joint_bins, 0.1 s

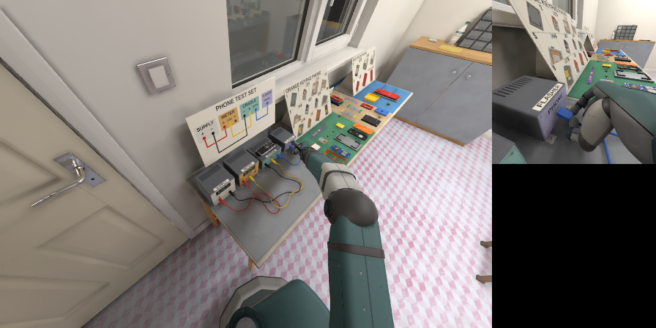R joints -55 65 61 1 53, 494 691 18, -15 62 -77, 96 27 3, 1, tips 14 35 105, 18 56 110, 6 45 63. Torso joints 473. Base. Head 64 52. Camera -27 239 696, 27 55 -79, 90 -44 0

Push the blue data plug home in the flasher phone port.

128 128 128 128 128 19 127 122 128 126 137 130 128 128 131 128 128 128 128 128 128
